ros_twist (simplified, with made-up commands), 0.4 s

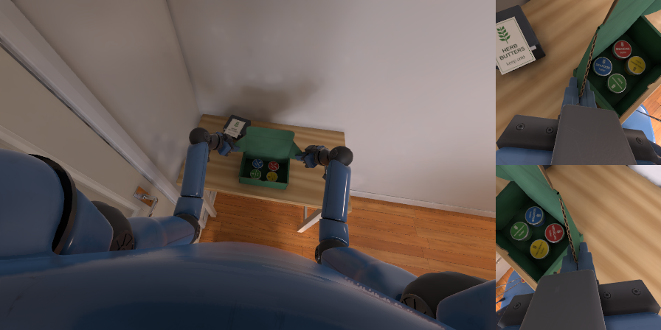R 584 -132 147, 42 47 -78, 77 -63 3, 6. L 576 161 148, 43 -46 -78, -75 -66 -3, 6. Base. Camera 96 12 875, 48 9 -87, 19 -98 0

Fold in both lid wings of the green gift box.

right_twist: {linear: {x: -0.029, y: 0.029, z: -0.002}, angular: {x: 0.05, y: -0.04, z: -0.71}}
right_gripper: {position: 0.005}
left_twist: {linear: {x: -0.027, y: -0.029, z: -0.001}, angular: {x: -0.03, y: -0.04, z: 0.73}}
left_gripper: {position: 0.003}
cmd_vel: {linear: {x: 0.000, y: 0.000}, angular: {z: 0.000}}
